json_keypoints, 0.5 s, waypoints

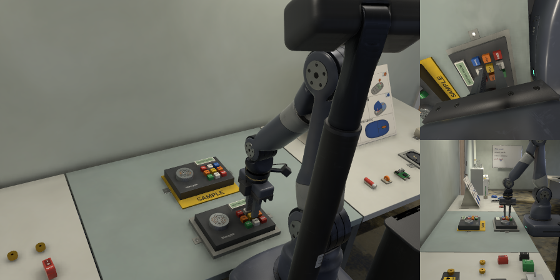R 298 13 68, 0 0 -100, -100 1 0, 21. Base. Camera -403 567 869, 73 -42 -54, -47 -88 5
{"arm": {"points": [298.2, 12.2, 187.9, 318.2, 12.4, 67.8, 277.1, 12.7, 68.0]}, "base": [0.0, 0.0, 0.000]}

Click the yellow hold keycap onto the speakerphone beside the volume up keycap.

{"arm": {"points": [298.3, 12.6, 187.7, 307.8, 12.8, 67.7, 287.8, 13.0, 67.8]}, "base": [0.0, -0.3, 0.000]}
